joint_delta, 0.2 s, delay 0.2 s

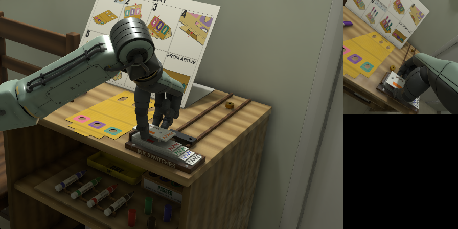R joints 39 11 113 30 -98 -43, 520 -215 57, 1 0 -100, 97 26 1, 39, tips 19 25 149, 31 84 150, 8 84 150, -14 51 68. Torso joints 584. Camera -122 -898 537, 65 63 -43, 73 -68 9

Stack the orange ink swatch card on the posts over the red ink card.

R500493493499512493485t501511498i499495499m501494499r500500500
